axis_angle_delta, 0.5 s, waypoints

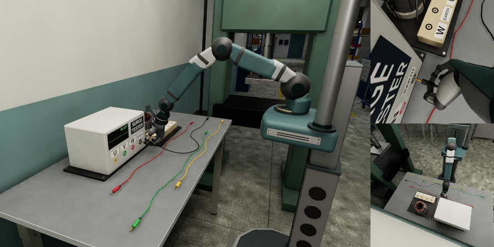R 672 216 52, 33 65 -69, -2 -72 -69, 2, tips 19 34 106, 22 57 108, 6 45 63. Base. Camera -16 1090 572, 45 -83 -34, -87 -49 2

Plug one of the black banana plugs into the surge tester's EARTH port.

position: 1.2 0.2 0.0; rotation: 0.27 -0.66 -0.70 2.1; gripper: 0.0; thumb: 0.3 1.1 -0.5; index: -0.1 -1.2 -0.7; middle: 0.0 0.0 0.0
base: 0.0 0.0 0.0
